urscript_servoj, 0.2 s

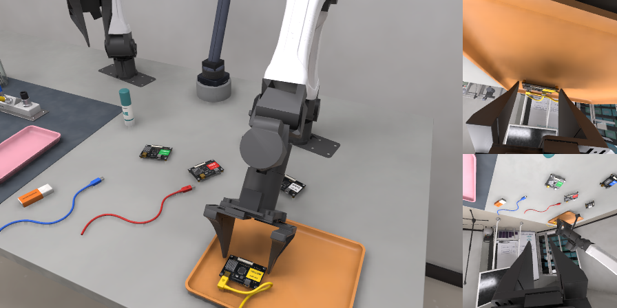R joints 40 -14 99 48 78 -14, 309 -62 241, 42 61 -68, -85 53 -4, 34. L joints -16 8 129 1 87 -4, 445 404 19, 66 13 -74, -19 98 0, 75. Camera 781 602 531, -65 -45 -61, -57 82 0
servoj([0.6953, -0.2400, 1.7347, 0.8368, 1.3698, -0.2461]) # right
rq_move(139) # right
servoj([-0.2797, 0.1330, 2.2556, 0.0116, 1.5170, -0.0653]) # left
rq_move(2) # left

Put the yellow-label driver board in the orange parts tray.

servoj([0.6964, -0.2416, 1.7384, 0.8336, 1.3698, -0.2461]) # right
rq_move(39) # right
servoj([-0.2797, 0.1294, 2.2514, 0.0220, 1.5170, -0.0660]) # left
rq_move(0) # left
